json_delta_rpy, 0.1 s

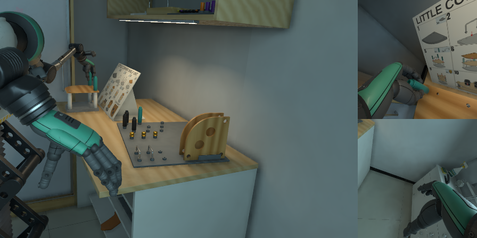R 401 -549 1035, 0 0 -100, 100 0 0, 96, tips 15 -12 123, 21 106 124, 4 106 125, -13 107 122, -28 104 102. L 195 863 971, 2 6 -100, -41 -91 -6, 13, tips 15 -32 124, 24 -60 125, 5 -60 124, -10 -42 57, -22 -41 52. Base. Camera 494 -1023 1303, 14 95 -29, 99 -12 8

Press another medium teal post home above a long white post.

{"left": {"position": {"x": 0.0, "y": -0.2, "z": -3.8}, "grip": 0.00, "ring": {"ring_x": 0.1, "ring_y": -1.1, "ring_z": -1.2}}}
